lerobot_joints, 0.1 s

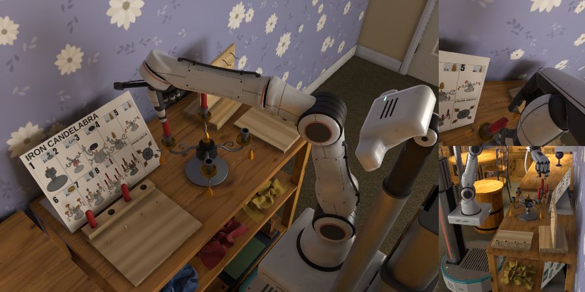R joints -21 11 80 -62 90 43, 652 100 306, -1 -3 -100, 72 -70 1, 21, tips 21 37 177, 22 96 178, 9 61 104, -14 57 94, -31 56 84. Torso joints 381. Base. Camera -103 727 1154, 44 -53 -72, -76 -65 1
{"j1.pos": -20.9, "j2.pos": 11.0, "j3.pos": 79.5, "j4.pos": -62.2, "j5.pos": 90.2, "j6.pos": 42.5, "grip.pos": 15, "thumb_x.pos": 21.3, "thumb_y.pos": 37.0, "thumb_z.pos": 176.6, "index_x.pos": 21.7, "index_y.pos": 96.5, "index_z.pos": 178.1, "middle_x.pos": 9.1, "middle_y.pos": 61.2, "middle_z.pos": 104.0, "ring_x.pos": -14.4, "ring_y.pos": 57.3, "ring_z.pos": 93.7, "little_x.pos": -30.7, "little_y.pos": 55.8, "little_z.pos": 83.9, "t1.pos": 381.4, "forward.pos": 0.0, "left.pos": 0.0, "turn_left.pos": 0.0}

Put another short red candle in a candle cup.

{"j1.pos": -22.8, "j2.pos": 11.3, "j3.pos": 78.2, "j4.pos": -61.2, "j5.pos": 89.5, "j6.pos": 40.0, "grip.pos": 15, "thumb_x.pos": 21.7, "thumb_y.pos": 37.1, "thumb_z.pos": 176.6, "index_x.pos": 21.3, "index_y.pos": 95.3, "index_z.pos": 178.0, "middle_x.pos": 9.0, "middle_y.pos": 61.5, "middle_z.pos": 104.4, "ring_x.pos": -14.4, "ring_y.pos": 57.4, "ring_z.pos": 94.1, "little_x.pos": -29.9, "little_y.pos": 55.9, "little_z.pos": 84.4, "t1.pos": 381.2, "forward.pos": 0.0, "left.pos": 0.0, "turn_left.pos": 0.0}
